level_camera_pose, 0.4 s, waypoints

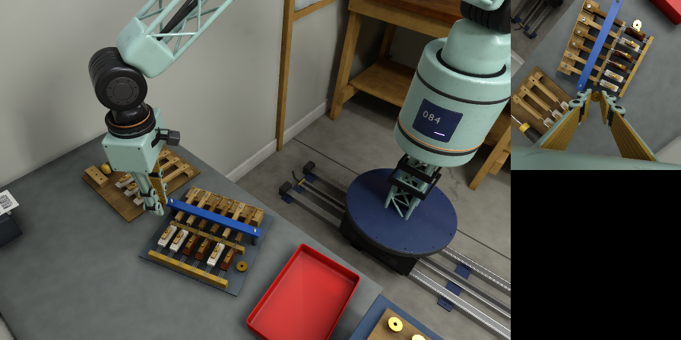R -232 665 537, 1 100 0, -9 0 -100, 23. Base. Camera 785, 1 72 70, 100 -1 0
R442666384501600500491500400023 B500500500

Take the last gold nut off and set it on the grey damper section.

R439682378499600500462500408015
